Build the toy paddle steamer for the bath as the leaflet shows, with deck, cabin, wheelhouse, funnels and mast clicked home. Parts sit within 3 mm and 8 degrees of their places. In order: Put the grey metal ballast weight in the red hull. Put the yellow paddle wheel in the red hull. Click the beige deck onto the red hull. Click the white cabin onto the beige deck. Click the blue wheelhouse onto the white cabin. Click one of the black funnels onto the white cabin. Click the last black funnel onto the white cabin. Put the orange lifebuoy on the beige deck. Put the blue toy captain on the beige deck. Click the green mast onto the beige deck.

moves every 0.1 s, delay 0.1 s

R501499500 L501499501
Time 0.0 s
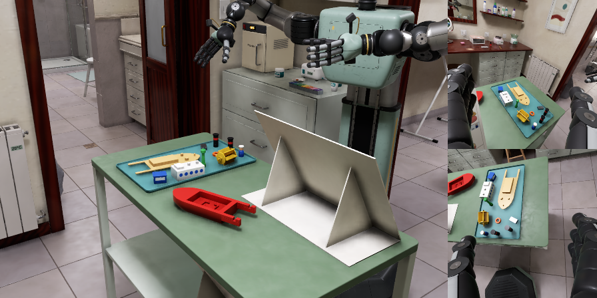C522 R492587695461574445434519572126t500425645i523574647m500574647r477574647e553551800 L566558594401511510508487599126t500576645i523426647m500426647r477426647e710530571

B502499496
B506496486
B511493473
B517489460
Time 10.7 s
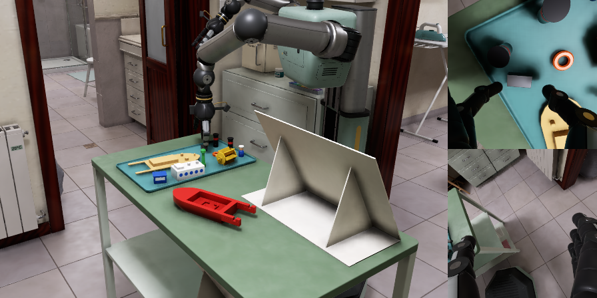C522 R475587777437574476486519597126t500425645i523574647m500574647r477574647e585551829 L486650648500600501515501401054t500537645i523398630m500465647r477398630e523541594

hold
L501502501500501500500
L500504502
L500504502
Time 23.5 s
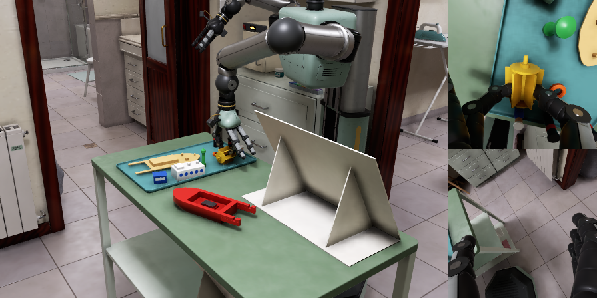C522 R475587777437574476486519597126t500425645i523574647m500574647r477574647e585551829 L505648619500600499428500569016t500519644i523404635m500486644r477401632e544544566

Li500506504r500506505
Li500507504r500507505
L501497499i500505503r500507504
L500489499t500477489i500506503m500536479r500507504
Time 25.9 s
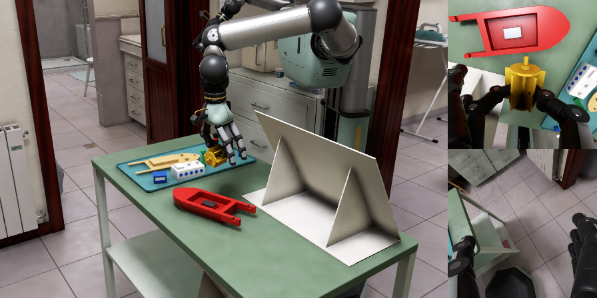C522 R475587777437574476486519597126t500425645i523574647m500574647r477574647e585551829 L500623546503600503425500567014t500517643i523421645m500486645r477421645e570532555

L524520458497492502500e521521486
L523521461497493502500e518521488
L522521464498495501500e514519491
L518520472499497501500e508516494
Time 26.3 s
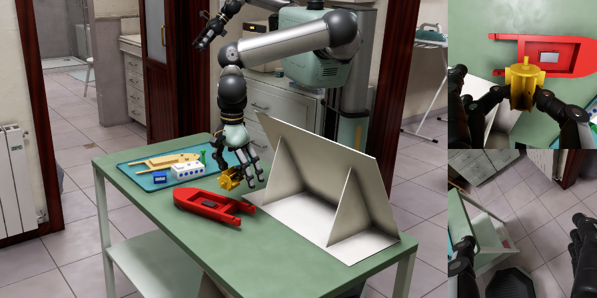C522 R475587777437574476486519597126t500425645i523574647m500574647r477574647e585551829 L510632528500600500418500558014t500517643i523421645m500486645r477421645e577540550

L514519480e506516495
L509516489499499500500e504516496
L505514496e500510498
L502508499
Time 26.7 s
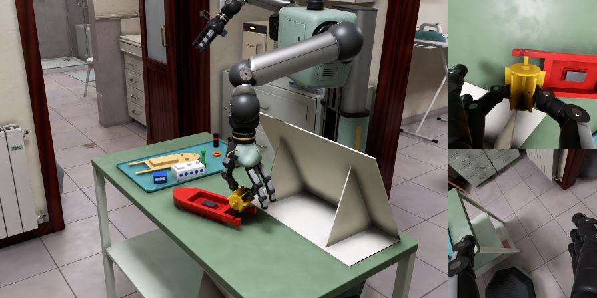C522 R475587777437574476486519597126t500425645i523574647m500574647r477574647e585551829 L515641520500600499417500556014t500517643i523421645m500486645r477421645e579546548

hold
hold
L501499501
hold
hold
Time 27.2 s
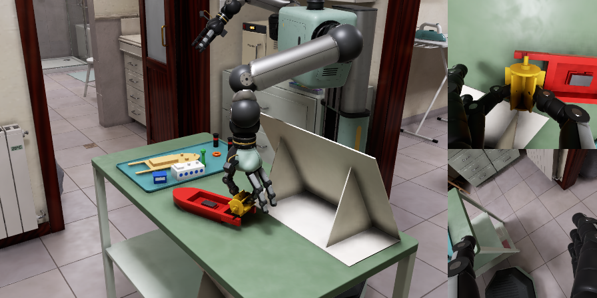C522 R475587777437574476486519597126t500425645i523574647m500574647r477574647e585551829 L515642520500600499417501556014t500517643i523421645m500486645r477421645e579546548

L501499501
L501499502
hold
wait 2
L501501500
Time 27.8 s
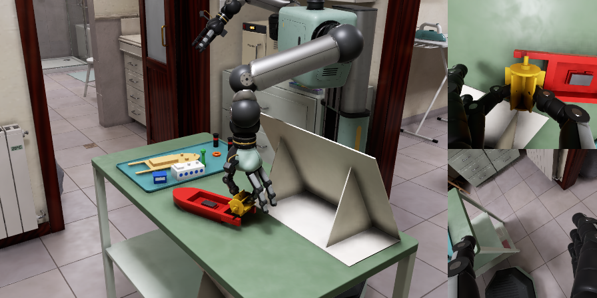C522 R475587777437574476486519597126t500425645i523574647m500574647r477574647e585551829 L515642520500600499417500556014t500517643i523421645m500486645r477421645e579546548

L501503500
L501504499501500500500
L502504499
L502504500e500507499
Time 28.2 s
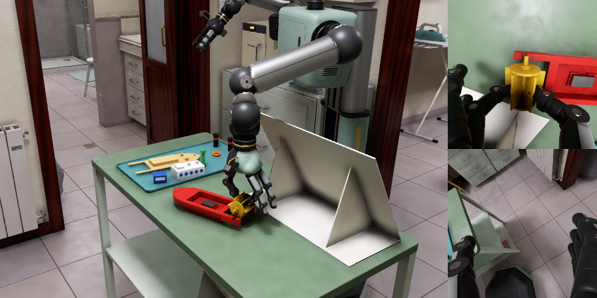C522 R475587777437574476486519597126t500425645i523574647m500574647r477574647e585551829 L515644520500600500417500556014t500517643i523421645m500486645r477421645e579547548

L501504501e499509499
L501504501
L501504500
L501504500
